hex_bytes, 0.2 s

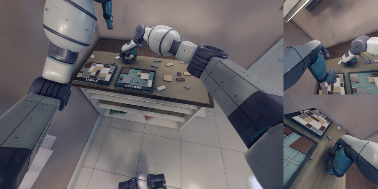R -104 588 718, 1 100 0, -98 1 21, 16, tips 24 33 133, 26 84 135, 8 54 93. L -161 279 620, 0 100 0, 16 0 -99, 33, tips 23 -22 138, 24 -95 140, 9 -54 93. Base. Camera 615, 0 84 55, 100 0 0

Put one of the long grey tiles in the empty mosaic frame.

805804848800800800E0280180E8008007E6801800800800800800800800800800B95800800800800800800800800800800800800
